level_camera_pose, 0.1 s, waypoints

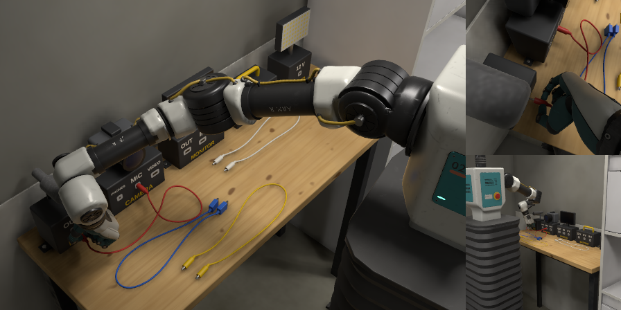R -323 978 744, -55 83 -7, 61 47 64, 2, tips 17 33 106, 20 55 108, 7 45 63, -10 43 56, -22 42 50. Base. Camera 1018, 1 69 72, 100 -1 0
R419744436445583493561547564002t500500500i500500500m500500500r500500500l500500500 B500500500

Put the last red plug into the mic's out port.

R418744437445583493561547564000t501503498i500492495m500499501l501499500
